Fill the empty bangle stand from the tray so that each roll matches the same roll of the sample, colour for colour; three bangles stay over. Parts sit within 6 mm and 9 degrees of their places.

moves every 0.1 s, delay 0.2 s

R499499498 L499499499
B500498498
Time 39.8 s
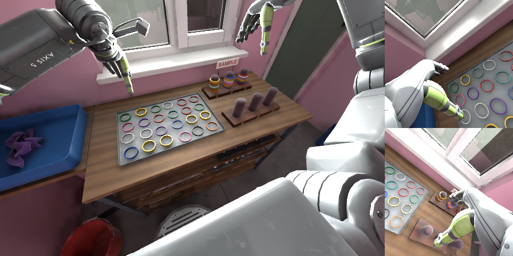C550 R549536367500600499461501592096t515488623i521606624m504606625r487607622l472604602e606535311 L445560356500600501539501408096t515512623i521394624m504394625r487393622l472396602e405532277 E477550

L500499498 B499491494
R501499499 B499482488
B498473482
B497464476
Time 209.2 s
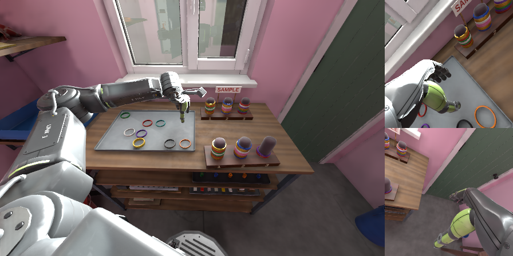C543 R632539292499600499538501592096t515488623i521606624m504606625r487607622l472604602e633537211 L486593378500600500486500401062t515492625i521415625m504415626r487414622l474416611e412550323 E523543

L448507520501493500500
L449507520501493500500
L448507520500493500500
L449507520500493500500
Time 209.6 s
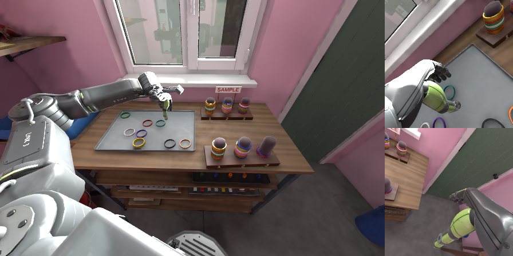C543 R632538292499600499538501592096t515488623i521606624m504606625r487607622l472604602e633537211 L464597387500600500496500400062t515492625i521415625m504415626r487414622l474416611e402552315 E523543

L449509520500493501500
L449509520501494501500
L449509519501494500500
L449510519501494500500
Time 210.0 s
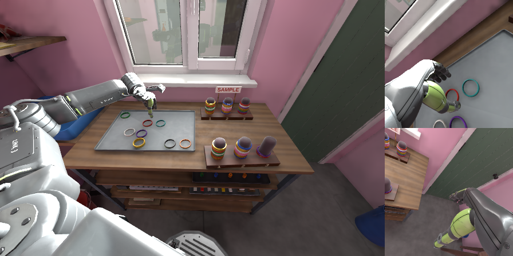C543 R632538292499600499538501592096t515488623i521606624m504606625r487607622l472604602e633537211 L442601396500600499506499400062t515492625i521415625m504415626r487414622l474416611e397553311 E523543

L449511520501494500500
L450512519500495500500
L450512519500495500500
L451514519501496500500
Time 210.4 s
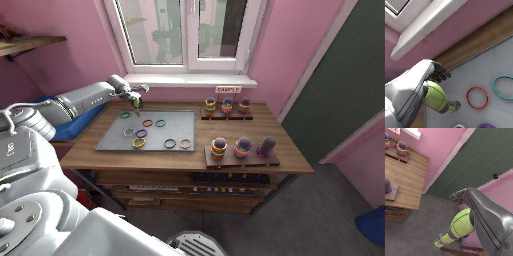C543 R632538292499600499538501592096t515488623i521606624m504606625r487607622l472604602e633537211 L420606404500600499514499401062t515492625i521415625m504415626r487414622l474416611e395555309 E523543

L453515519501496501500e509502508
L456515517501496501500
L466511513
L478509508
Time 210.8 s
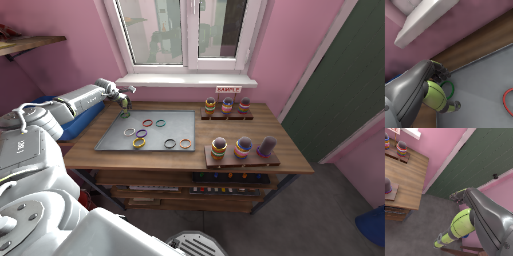C543 R632538292500600499538501592096t515488623i521606624m504606625r487607622l472604602e633537211 L400612412500600499520499402062t515492625i521415625m504415626r487414622l474416611e400556313 E523543

L490504503
hold
hold
hold
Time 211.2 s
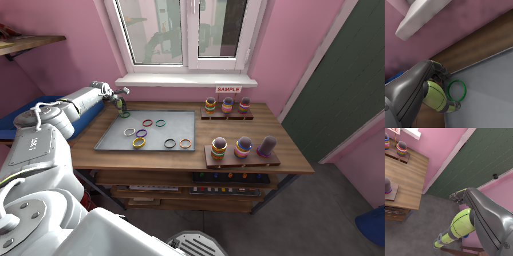C543 R632538292500600499538501592096t515488623i521606624m504606625r487607622l472604602e633537211 L394615414500600499520499402062t515492625i521415625m504415626r487414622l474416611e402558315 E523543

hold
hold
L502498500
hold
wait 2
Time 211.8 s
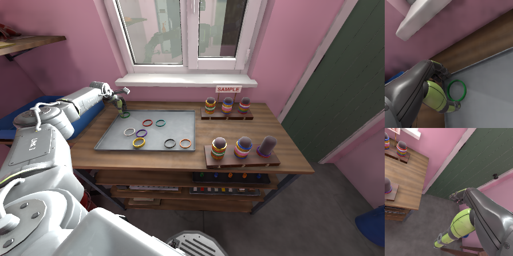C543 R632538292500600499538501592096t515488623i521606624m504606625r487607622l472604602e633537211 L395615415500600500520500402062t515492625i521415625m504415626r487414622l474416611e403558316 E523543

L500505498
L500512498
L501514499
L500510500
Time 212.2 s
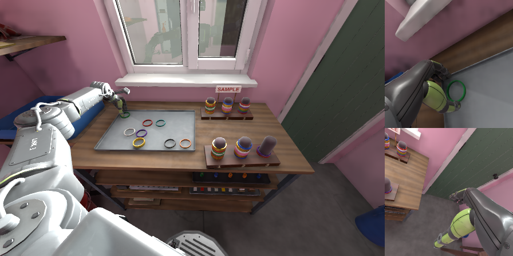C543 R632538292500600499538501592096t515488623i521606624m504606625r487607622l472604602e633537211 L394617414500600500520500402062t515492625i521415625m504415626r487414622l474416611e403559316 E523543

L500505499
hold
hold
hold
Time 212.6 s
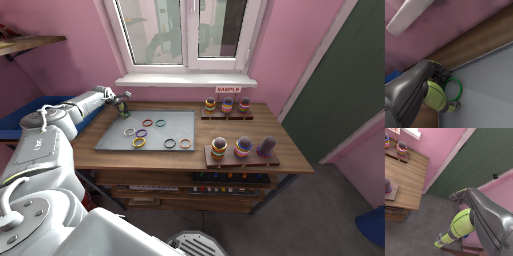C543 R632538292499600499538501592096t515488623i521606624m504606625r487607622l472604602e633537211 L395621415500600500520500402062t515492625i521415625m504415625r488414622l474416611e403560316 E523543

L500500499t500496500i500505500m500505500r500505500l499498499
Ll499498499
Li500505500l499498499
Lt500496500i500505500m500505500r500505500l499497498
Lt500501500m500505500r500505500l499496498
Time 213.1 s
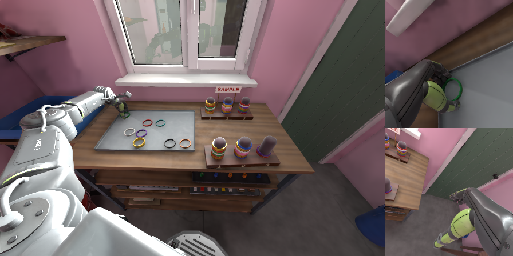C543 R632538292500600499538501592096t515488623i521606624m504606625r487607622l472604602e633537211 L395621415500600500520500402056t515490625i521419625m504419625r488418622l474418611e403560316 E523543

L501498498t500500499i500501500m501500500r500506500l499492498
L504490496t500495500i500501500
L510481493t501488500i500502500m500499500
L523475486t501487499i500505499m500503499
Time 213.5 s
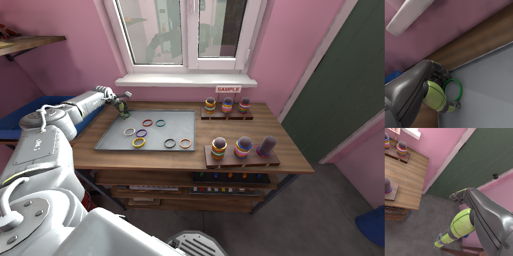C543 R632538292500600499538501592096t515488623i521606624m504606625r487607622l472604602e633537211 L395619414500600500520500402056t515491624i521420625m504420625r488424622l473413610e402559315 E523543

L535473479
L542475475t500490499i500509499m500506499r500502499
L545479474
L547482474499502500500t500489499
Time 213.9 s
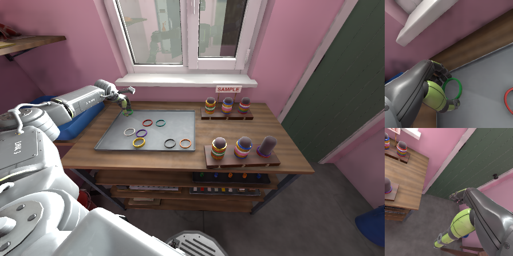C543 R632538292500600499538501592096t515488623i521606624m504606625r487607622l472604602e633537211 L406610408500600500520500402053t515488624i521420625m504420625r488425622l472410609e397556310 E523543

L548484474499504499500
L548486474499505499500
L548486474499505500500
L549487475499506500500
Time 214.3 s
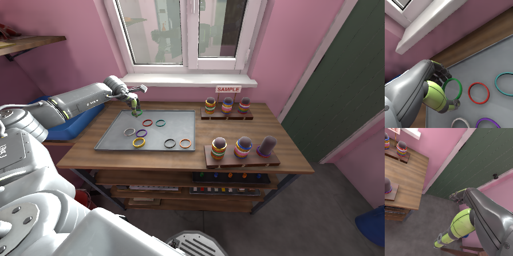C543 R632538292499600499538501592096t515488623i521606624m504606625r487607622l472604602e633537211 L429603396500600500516500401053t515489624i522421625m504421625r488427621l472410609e393553306 E523543

L549489475499506499500
L550489475500507500500e509496510
L549490476500507500500e511495512
Re500501501 L549491477499507500500e513495515
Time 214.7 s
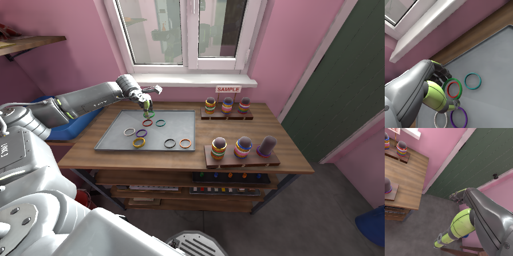C543 R632538292500600499538501592096t515488623i521606624m504606625r487607622l472604602e633537211 L450598386499600500507501400053t515489624i522421625m504421625r488427621l472410609e395553309 E523543

L549492477499507500500e516496516
L549492477500507500500
L549491477500507499500
L549493477499508499500
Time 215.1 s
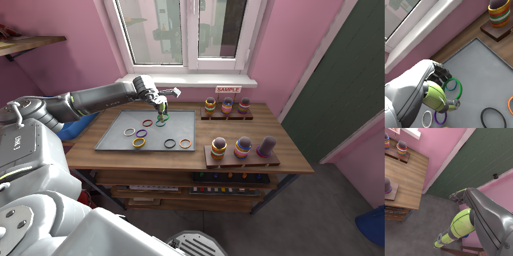C543 R632538292499600499538501592096t515488623i521606624m504606625r487607622l472604602e633537211 L471595376499600501497500400053t515489624i522421625m504421625r488427621l472410609e402551316 E523543

L549493478499508500500
L551493478500508500500
L551494479500508500500
L550495479500508500500e538494518
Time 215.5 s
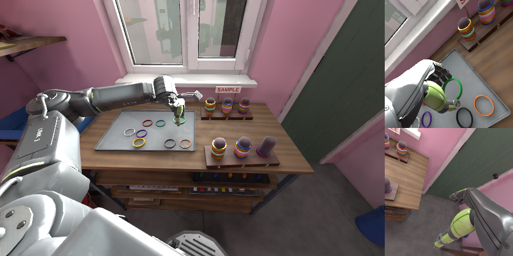C543 R632539292499600499538501592096t515488623i521606624m504606625r487607622l472604602e633537211 L493592367500600500485500401053t515489624i522421625m504421625r488427621l472410609e414550324 E523543

L550495480500508499500e541494516
L550495480500507499500e543495514
L550496481500507500500e544496512
L550495481500507500500
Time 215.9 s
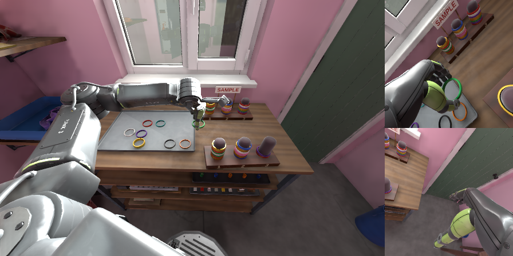C543 R632539292499600499538501592096t515488623i521606624m504606625r487607622l472604602e632537211 L515591359500600500474500403053t515489624i522421625m504421625r488427621l472410609e431548331 E523543

L551496482500507499500
L551497483500506499500
L551497483500506499500
L551498483500506500500
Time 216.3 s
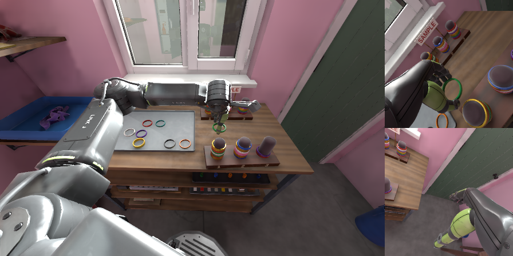C543 R632539292499600499538501592096t515488623i521606624m504606625r487607622l472604602e632537211 L537590351500600500465499406053t515489624i522421625m504421625r488427621l472410609e451546334 E523543

L551498484501505500500
L551498486501504499500
L551499487500504499500
L550500487
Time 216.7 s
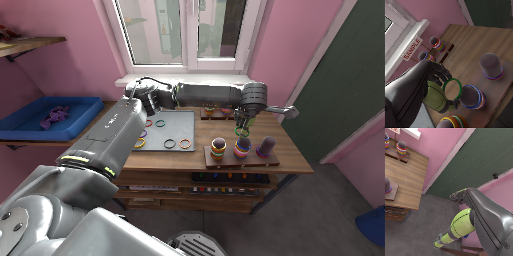C543 R632539292499600499538501592096t515488623i521606624m504606625r487607622l472604602e632537211 L557589345499600500459499409053t515489624i522421625m504421625r488427621l472410609e467546333 E523543

L546500489501501499500
L536499492
L524499495
L510499498
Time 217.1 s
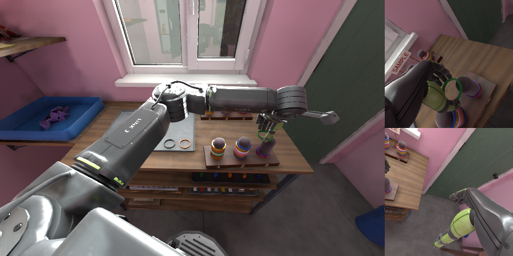C543 R632539292499600499538501592096t515488623i521606624m504606625r487607622l472604602e632537211 L579590340499600500456499410053t515489624i522421625m504421625r488427621l472410609e491545325 E523543

L501499499
L498499500
hold
hold
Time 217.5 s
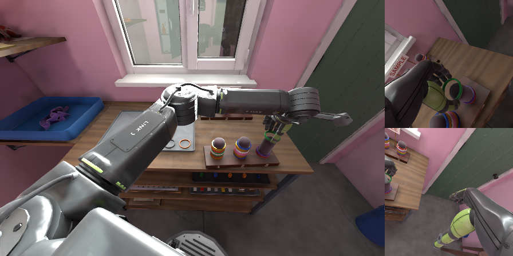C543 R632539292499600499538501592096t515488623i521606624m504606625r487607622l472604602e632537211 L582590340500600500456500410053t515489624i522421625m504421625r488427621l472410609e494545323 E523543

hold
L498499499
L497499499
hold
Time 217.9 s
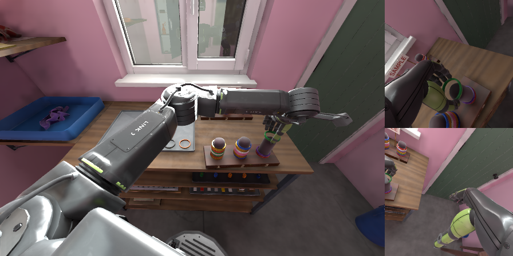C543 R632539292499600499538501592096t515488623i521606624m504606625r487607622l472604602e632537211 L582590340500600500456500410053t515489624i522421625m504421625r488427621l472410609e494545323 E523543

Lt499488499i499507499m501505499
hold
hold
L500505499
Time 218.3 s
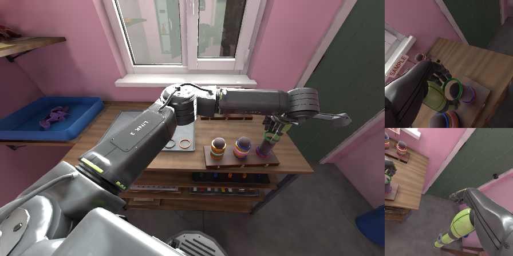C543 R632539292499600499538501592096t515488623i521606624m504606625r487607622l472604602e632537211 L582590340500600500456500410053t514489624i521421625m505421625r488427621l472410609e494545323 E523543

L501514499
L500526499
L499534500
L498537500
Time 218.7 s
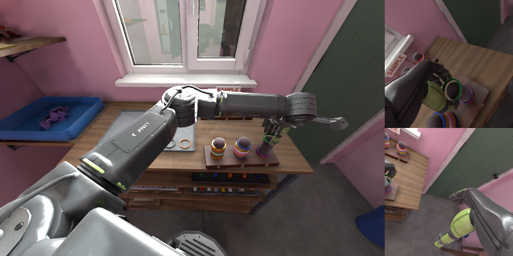C543 R632539292499600499538501592096t515488623i521606624m504606625r487607622l472604602e632537211 L583596340500600500456500410053t514489624i521421625m505421625r488427621l472410609e494549323 E523543

L498534499
L498524499
L499514499
L499506499
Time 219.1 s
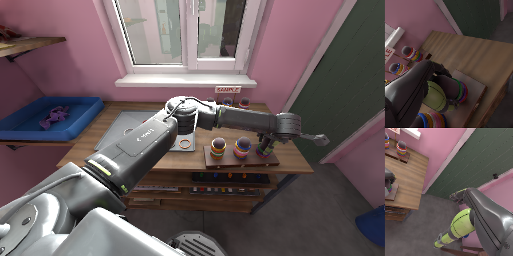C543 R632539292499600499538501592096t515488623i521606624m504606625r487607622l472604602e632537211 L582610340500600500456500410053t514489624i521421625m505421625r488427621l472410609e494556323 E523543

Lt501488499
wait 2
Lt501494500i499503500m500502500
Lt499500500i500499500m500500501
L499499499t500502500i500498500m500498500r500498500l500498499
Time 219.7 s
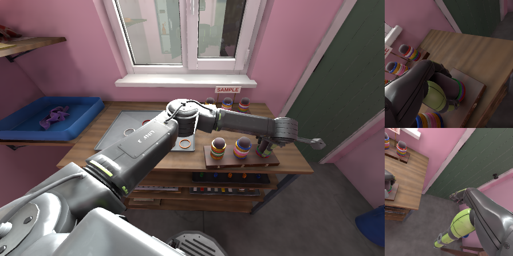C543 R632539292499600499538501592096t515488623i521606624m504606625r487607622l472604602e632537211 L583612340500600500456500410053t514489624i521421625m505421625r488427621l472410609e494557323 E523543

L499497499t500504500i500496500m500496500r500495500l500496498
L499489500t500510500i500489500m500489500r500486501l500492497
L499477500t501509500r500485501l499493498
L498462500t501505500r500487500l499497499e501484500
L495452500t501500500l500502501e498480501
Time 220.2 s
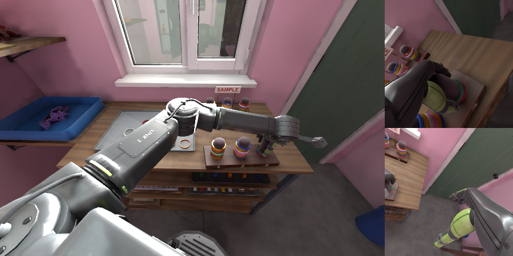C543 R632539292499600499538501592096t515488623i521606624m504606625r487607622l472604602e632537211 L583608340500600500456500410072t514498625i521411625m505411626r488415622l473405607e494554323 E523543

L481455502m499499500
L464465504500499500500
L452477506500496500500
L446487506499493500500
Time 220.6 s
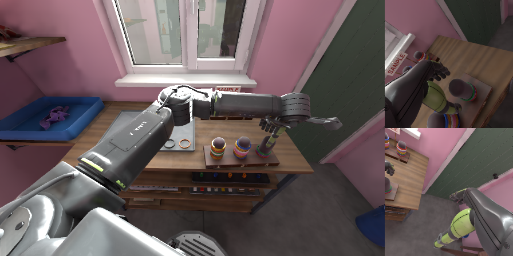C543 R632539292499600499538501592096t515488623i521606624m504606625r487607622l472604602e632537212 L575590341500600500456500410074t515498624i521409625m504409626r488409622l472407608e487546327 E523543

L444494506499490501500
L444497506500488501500
L444500506500487501500
L444502506499486501500
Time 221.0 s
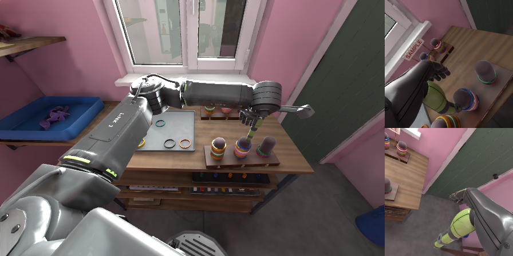C543 R632538292499600499538501592096t515488623i521606624m504606625r487607622l472604602e632537211 L555586343500600500466500406074t515498625i521409625m504408626r488408622l472407608e473543332 E523543

L443504506499484501500
L443505506500483501500
L443506506500483501500
L443508506499483500500
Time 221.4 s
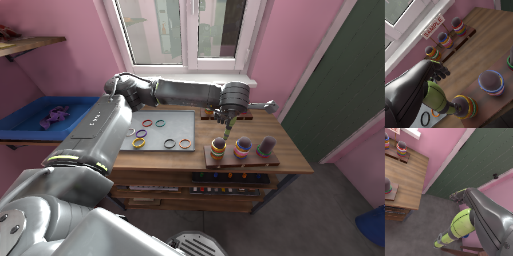C543 R632538292499600499538501592096t515488623i521606624m504606625r487607622l472604602e632537211 L532587346500600500487500401074t515498625i521409625m504408626r488408622l472407608e455543334 E523543

L444509506499482500500e460499494
L444509507499481501500e462498492
L445509506500481501500e462501490
L445510506500482501500
